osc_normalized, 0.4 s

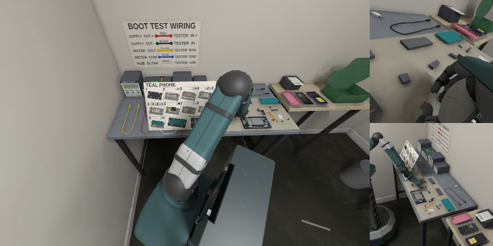R -13 -620 867, 27 -22 -94, -55 -83 3, 12, tips 17 28 107, 17 66 108, 6 44 74. Base. Head -59 50. Camera -21 107 1540, 33 -55 -77, -86 -51 0

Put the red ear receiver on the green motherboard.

[0.002, -0.006, -0.106, -0.006, 0.018, 0.010, 0.73, 0.000, 0.000, 0.000, 0.000, 0.000, 0.000, 0.000, 0.000, 0.000, 0.000, 0.000, 0.000, 0.000, 0.000]
